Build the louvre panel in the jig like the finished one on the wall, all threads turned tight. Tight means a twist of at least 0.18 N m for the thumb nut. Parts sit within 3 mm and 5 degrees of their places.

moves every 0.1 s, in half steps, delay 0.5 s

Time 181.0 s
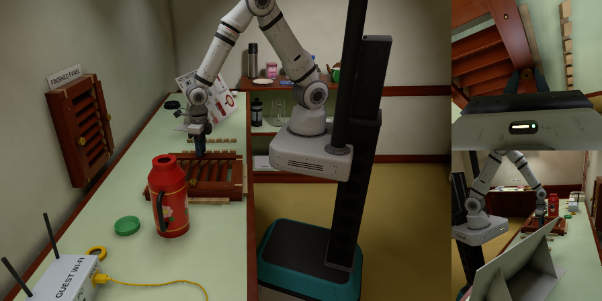C526 R472633519500600500514500599027e526501533

hold
hold
R502500500500518500500
R502500500500540500500
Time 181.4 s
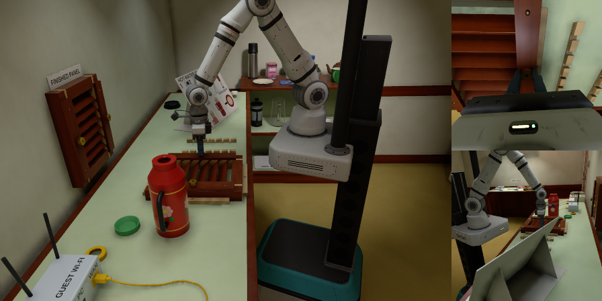C526 R472633519500600500496500600024e526501533

R502500500500568500500
R502500500500592500500
R502500500500604500500
R502500500500606500500
R502498500500606500500
R500498500500606500500
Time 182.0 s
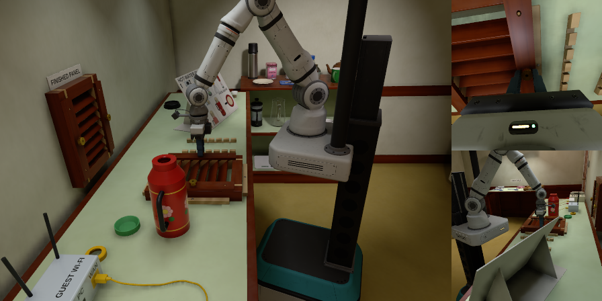C526 R472633519500600500531500595024e526501533

R500498500500606500500
R500498500500606500500
R500498500500606500500
R500498500500606500500
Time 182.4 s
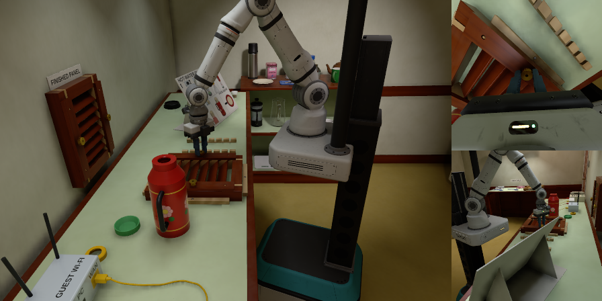C526 R472633519500600500589500546024e526501533

R500498500500604500500
R500498500500604500500
R500498500500606500500
R500498500500606500500
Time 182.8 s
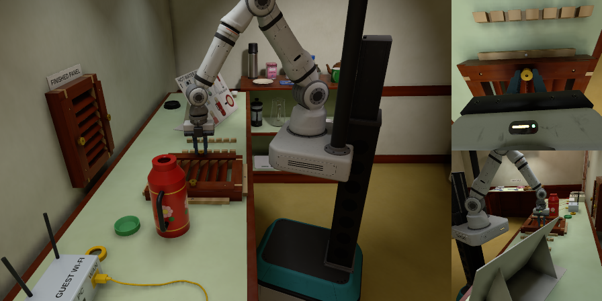C526 R472633519500600500598500479024e526501533

R500498500500604500500
R500498500500604500500
R500498500500606500500
R500498500500606500500
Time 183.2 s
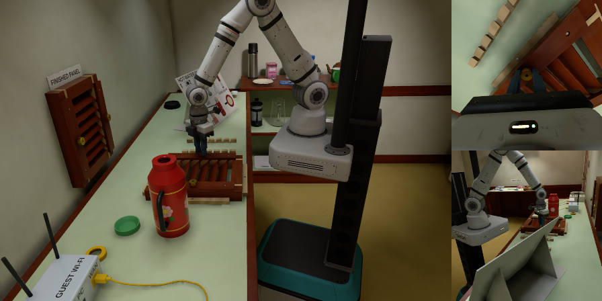C526 R472633519500600500555500417024e526501534

R500498500500604500500
R500498502500604500500
R500498502500604500500
R500498502500606500500
